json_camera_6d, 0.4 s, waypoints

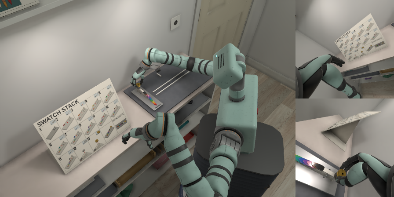R -57 -83 1550, 0 67 75, -88 35 -32, 19, tips 13 22 105, 20 53 105, 6 54 105. L -36 171 994, 0 67 75, 96 22 -19, 81, tips 13 10 103, 18 -89 104, 3 -90 105. Base. Camera 1184, 0 -67 -75
{"right": {"position": [-0.057, -0.083, 1.550], "rotation": [0.474, 0.658, -0.585, -0.880, 0.353, -0.317], "gripper": 0.019, "thumb": [0.013, 0.022, 0.105], "index": [0.020, 0.053, 0.105], "middle": [0.006, 0.054, 0.105]}, "left": {"position": [-0.036, 0.171, 0.994], "rotation": [0.287, -0.714, 0.639, 0.958, 0.216, -0.190], "gripper": 0.081, "thumb": [0.013, 0.010, 0.103], "index": [0.018, -0.089, 0.104], "middle": [0.003, -0.090, 0.105]}, "base": [0.000, 0.000, 0.000]}

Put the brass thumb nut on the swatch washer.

{"right": {"position": [-0.057, -0.081, 1.553], "rotation": [0.474, 0.657, -0.586, -0.880, 0.352, -0.317], "gripper": 0.004, "thumb": [0.013, 0.027, 0.104], "index": [0.019, 0.052, 0.105], "middle": [0.005, 0.051, 0.104]}, "left": {"position": [-0.036, 0.171, 0.994], "rotation": [0.287, -0.713, 0.639, 0.958, 0.215, -0.190], "gripper": 0.081, "thumb": [0.013, 0.010, 0.103], "index": [0.018, -0.089, 0.104], "middle": [0.003, -0.090, 0.105]}, "base": [0.000, 0.000, 0.000]}
